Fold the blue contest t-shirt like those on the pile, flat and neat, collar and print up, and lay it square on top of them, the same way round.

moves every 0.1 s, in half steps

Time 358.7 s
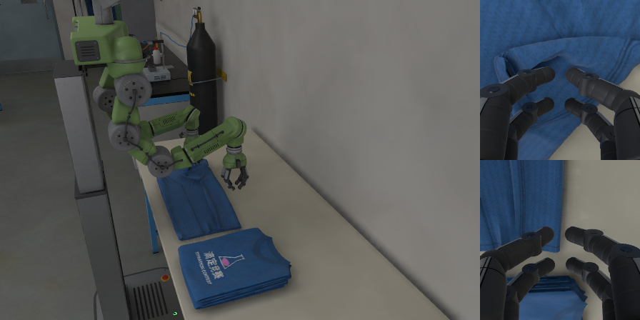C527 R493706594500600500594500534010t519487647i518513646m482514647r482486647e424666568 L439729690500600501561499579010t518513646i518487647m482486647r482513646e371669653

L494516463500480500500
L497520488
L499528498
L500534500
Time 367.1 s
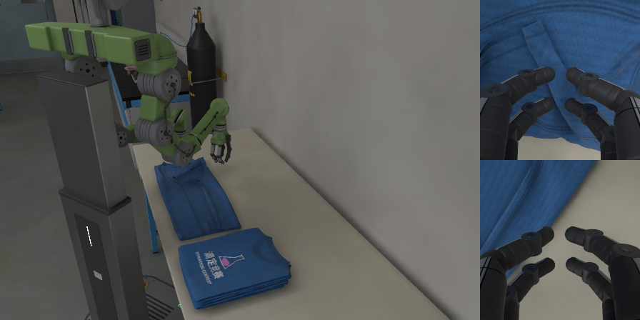C527 R476706651500600500553500585010t519487647i518513646m482514647r482486647e437666588 L427729685500600501448499586010t518513646i518487647m482486647r482513646e364669640

L561504484500470500500
L556504483499472498500
L533510490499482498500
L509518496
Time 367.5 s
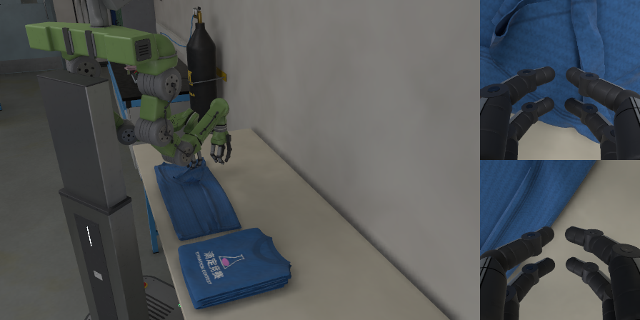C527 R476706651500600500553500585010t519487647i518513646m482514647r482486647e437666588 L438730682499600500433499574010t518513646i518487647m482486647r482513646e372667642

L497530499
L496538500
L496534500
L498524501
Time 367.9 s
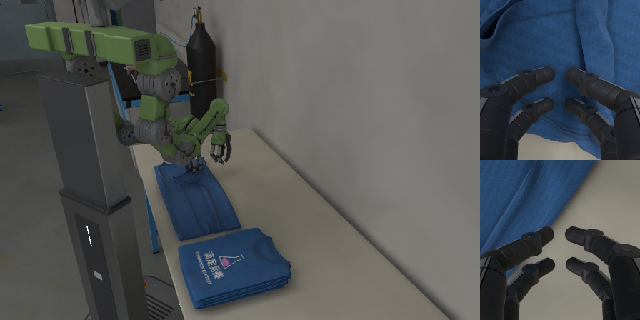C527 R476706651500600500553500585010t519487647i518513646m482514647r482486647e437666587 L438737682499600500433500574010t518513646i518487647m482486647r482513646e372668643

L492512506
L484502514
L481500515
L481500515
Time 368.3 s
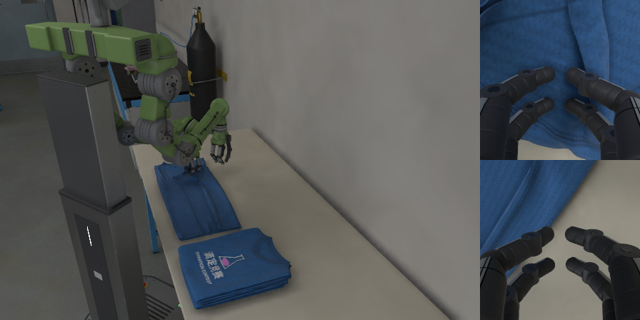C527 R476706651500600500553500585010t519487647i518513646m482514647r482486647e437666588 L436740685500600500433500574010t518513646i518487647m482486647r482513646e371669643

L481498517
L481498517
L482500515
L482500515
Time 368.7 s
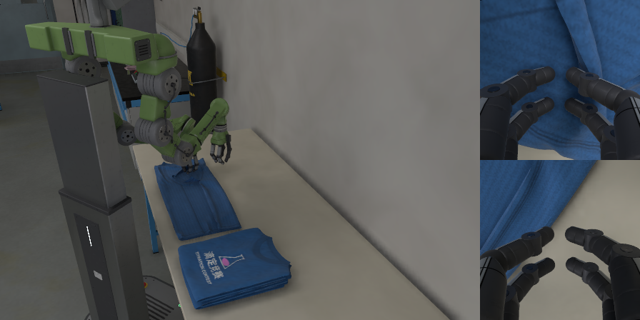C527 R476706651500600500553500585010t519487647i518513646m482514647r482486647e437666588 L432740689500600500433500574010t518513646i518487647m482486647r482513646e370669644

L481498515
L481498515
L481500515
L483500516
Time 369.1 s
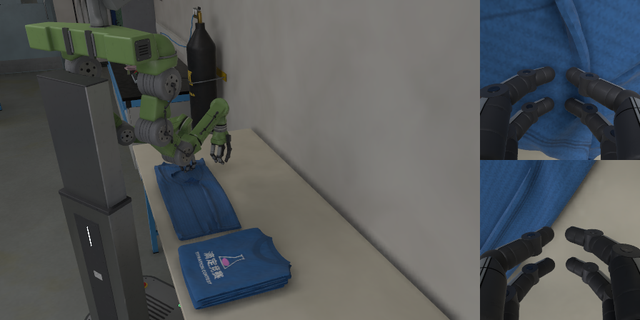C527 R476706651500600500553500585010t519487647i518513646m482514647r482486647e437666588 L428740692500600500433500574010t518513646i518487647m482486647r482513646e368669644

L483500516
L483498516
L481498515
L481500515
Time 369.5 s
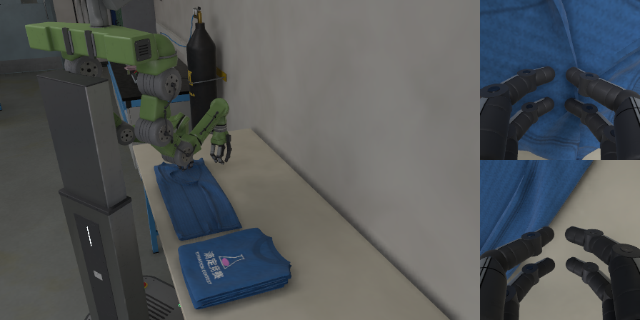C527 R476706651500600500553500585010t519487647i518513646m482514647r482486647e437666588 L425740696500600500433500574010t518513646i518487647m482486647r482513646e367669645

L481500515
L481500517
L483500516
L484500514
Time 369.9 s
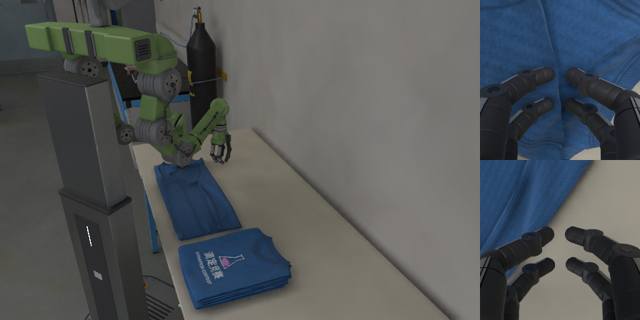C527 R476706651500600500553500585010t519487647i518513646m482514647r482486647e437666588 L421740700500600500433500574010t518513646i518487647m482486647r482513646e366669646

L488498508
hold
hold
hold
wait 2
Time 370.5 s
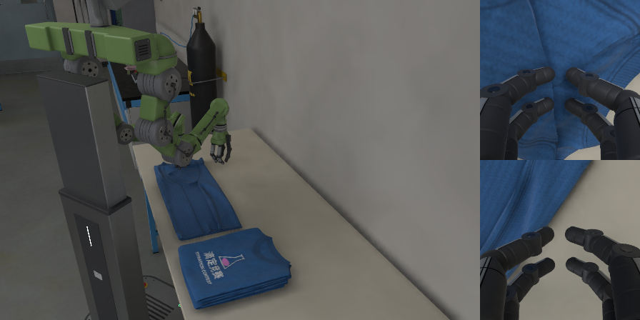C527 R476706651500600500553500585010t519487647i518513646m482514647r482486647e437666588 L420740701500600500433500574010t518513646i518487647m482486647r482513646e365669647

hold
hold
R493500510500494500500t500498500i500501500m500501500r500499500 L489480500500504500500t500503500i500498500m500498500r500502500
R487500519500486500500t500497500i500503500m500502500r500498500 L482464504500508500500i500497500r500503500
R482500523499482498500 L479458507500508500500t500504500i500496500m500496500r500504500
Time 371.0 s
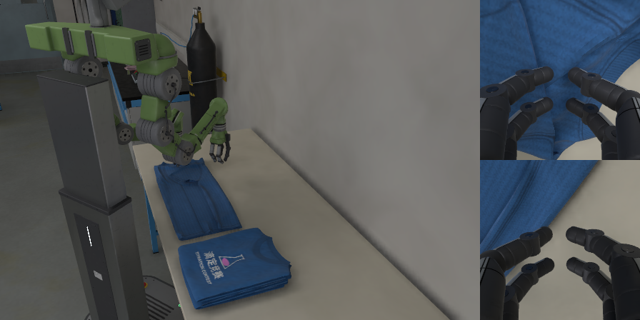C527 R474706654500600500547500588014t519485647i518515646m482515647r482485647e438665589 L417735702500600500436500577015t518516646i518485647m482485647r482515646e364669646

R480500529499482498500m500502500r500498500 L479458507500508500500m500498500
R473500547500478500500t500498499i500502500m500503500r500498500 L475464503500510500500t500503500i500496500m500496500r500504500
R462500567501474502500i500502500r500498500 L472470497500512500500
R455502575500472500500t500497500i500503500m500503500r500497500 L472470495500512500500t500503500i500497500m500497500r500503500
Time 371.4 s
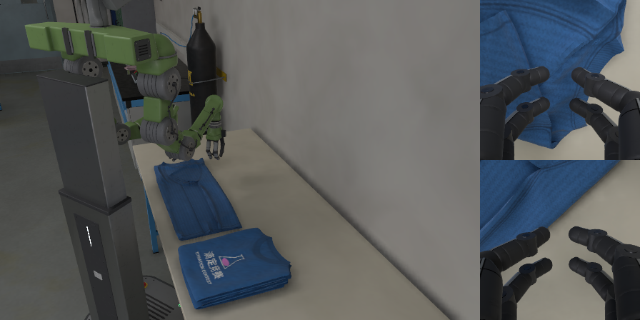C527 R468707666500600499531501595018t519483646i518517646m482518647r482483647e439664596 L412727702500600500442500581022t518519646i518481647m482481647r482519647e361669644

R456500577502470499500i500503500m500503500r500497500 L471470493500512500500i500497500m500497500r500502500
R456500577503470501500t500497500i500504500m500503500r500496500 L469470494498512501500t500503500i500497500m500497500r500503500
R458500576503470501500t500497500 L471470493499512503500
R458500576503470501500t500496500i500503500m500503500r500497500 L471472493501512502500t500503500i500497500m500497500r500503500
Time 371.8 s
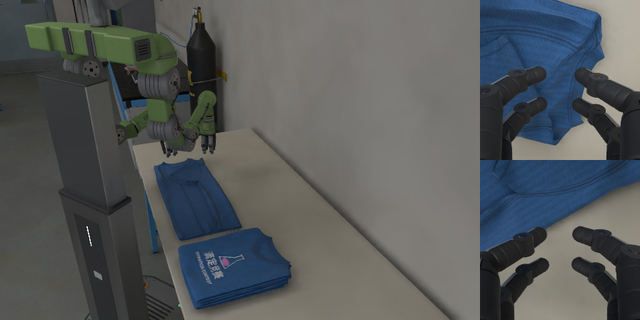C527 R459707683500600499508501600026t519479646i518521646m482521647r482479647e439662609 L406721701500600500450500587028t518522646i518478647m482478647r482522647e358668642

R458500576502472499500 L471472493500512500500
R458500576502472499500t500497500i500503500m500504500r500497500 L471470493500512500500t500503500i500497500m500497500r500503500
R456500577503470501500i500503500r500497500 L471470493500510500500
R456500577503470501500t500497500i500504500m500503500r500496500 L471470493498510501500t500503500i500497500m500497500r500503500
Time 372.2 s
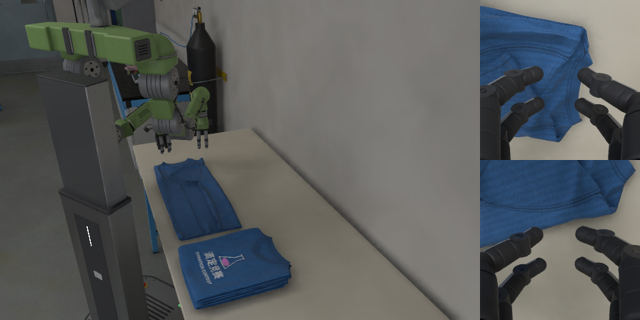C527 R449708701500600499486501599032t519476647i518524646m482524647r482476647e437656623 L399714700501600500457500590034t518525647i518475647m482475647r482525647e354667639

R458502576503472501500m500502500 L471470493499512503500
R458500576503472501500t500497500i500503500m500503500r500497500 L471470493501512502500t500502500i500497500m500497500r500503500
R461500570503472501500 L475472494500510500500r500502500
R475498542503482501500 L484482494500506500500t500501500i500499500
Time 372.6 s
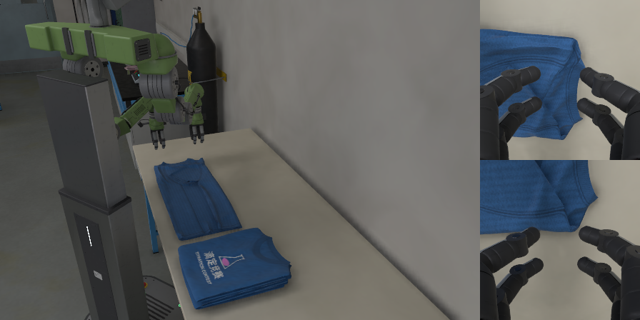C527 R440708717500600499466501594039t519473647i518527647m482527647r482473647e435645639 L393708700501600500465500594039t518527647i518472647m482472647r482528647e352665637

R492498512r500499500
hold
hold
hold
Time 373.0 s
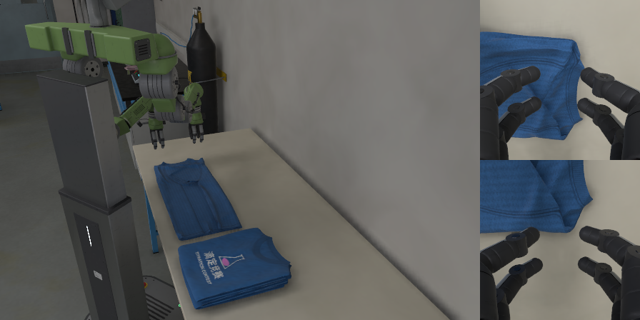C527 R440708717500600500465500594039t519472647i518527647m482527647r482472647e434643640 L393708699500600500465500594040t518528647i518472647m482472647r482528647e352665636

hold
R501502497 L500504500
R501514497e501512502 L499516498e502514504
R501530497e501526502 L499530498e502530504
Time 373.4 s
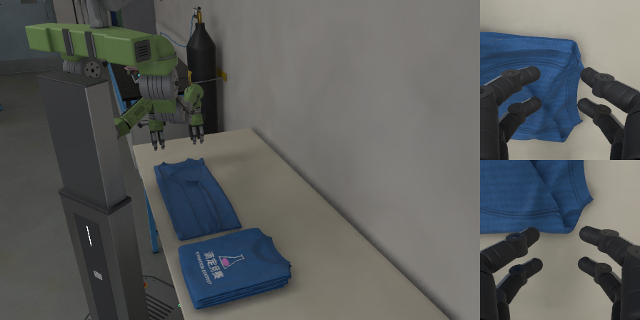C527 R440711717500600500465500594039t519472647i518527647m482527647r482472647e434644640 L393711700500600500465500594040t518528647i518472647m482472647r482528647e352666636

R500544496e499536503 L501544497e501540502
R501544497e499536503 L501544497e501540502
R499538498e499536503 L501538497e501538502
R499534498e499536503 L501536497e502538504
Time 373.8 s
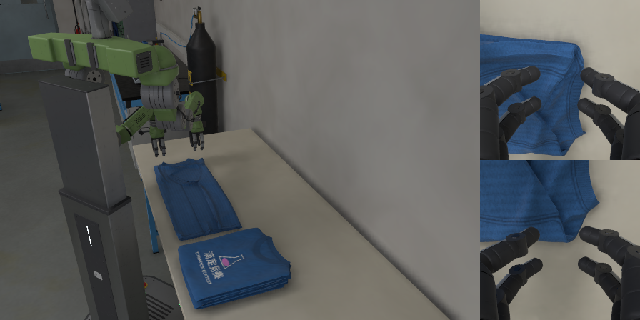C527 R440721717500600500465500594039t519472647i518527647m482527647r482472647e434653640 L393721700500600500465500594040t518528647i518472647m482472647r482528647e352675636

R498536496e501536502 L498536496e502538504
R500534496e501536502 L498534496e502536504
R501532497e501534502 L501532497e502534504
R501522497e501532502 L501524497e502532505
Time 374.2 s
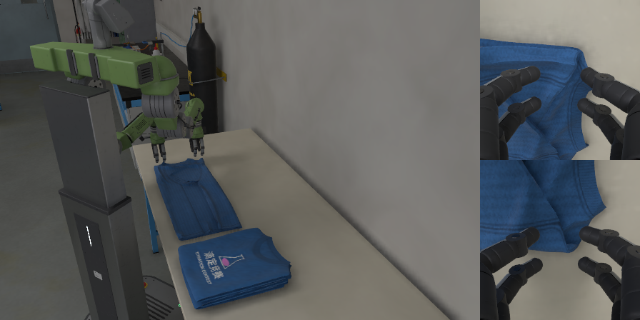C527 R440728717500600500465500594039t519472647i518527647m482527647r482472647e434661640 L393728700500600500465500594040t518528647i518472647m482472647r482528647e352683636

R501508497e502520504
Re502504504
hold
hold
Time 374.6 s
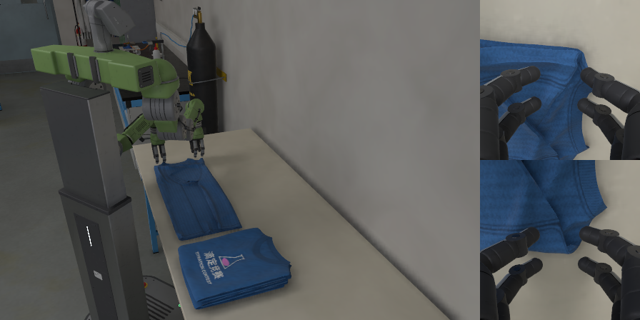C527 R440729717500600500465500594039t519472647i518527647m482527647r482472647e434664640 L393729700500600500465500594040t518528647i518472647m482472647r482528647e352685636

hold
R501514497 L501514497
R501528497 L501528497
R500532496 L499532498
